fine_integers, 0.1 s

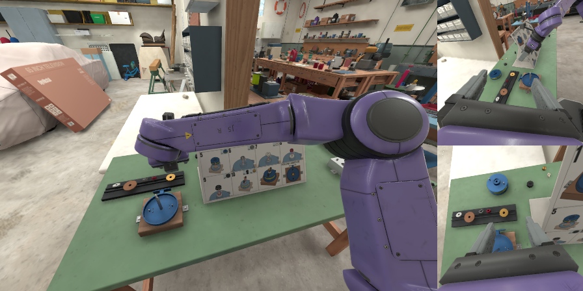R 512 34 179, 61 4 -79, 6 -100 0, 65. L 433 343 317, 44 -84 -32, -88 -31 -36, 94. Base. Camera 135 -21 495, 79 -20 -58, -25 -97 0
51242,3400,17895,-29579,-980,-10050,6500,43305,34340,31736,16733,-15402,15294,9400,0,0,0

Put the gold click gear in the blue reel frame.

54450,5681,13657,-29503,-1002,-10128,6500,43292,34319,31747,16721,-15405,15295,9400,0,0,-1
